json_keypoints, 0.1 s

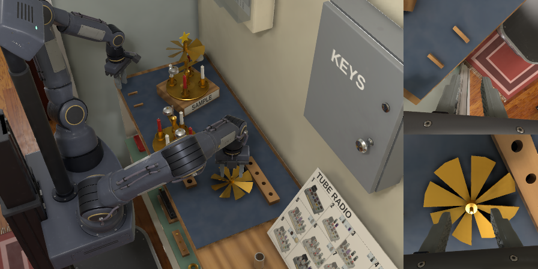R 515 -165 75, 0 0 -100, 90 -45 0, 51. L 295 380 137, -1 0 -100, -76 -65 0, 27. Base. Camera 34 -1103 1386, 26 64 -73, 92 -40 -3
{"right": {"points": [514.6, -164.9, 194.8, 482.6, -149.4, 74.7, 546.6, -181.2, 74.8]}, "left": {"points": [296.1, 380.1, 256.9, 277.5, 364.9, 137.0, 313.2, 395.2, 136.7]}, "base": [0.0, 0.0, 0.000]}

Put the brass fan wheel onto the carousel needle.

{"right": {"points": [516.0, -165.7, 185.5, 493.7, -154.3, 65.6, 537.1, -175.9, 65.3]}, "left": {"points": [296.1, 380.0, 256.9, 277.6, 364.7, 137.0, 313.2, 395.0, 136.8]}}
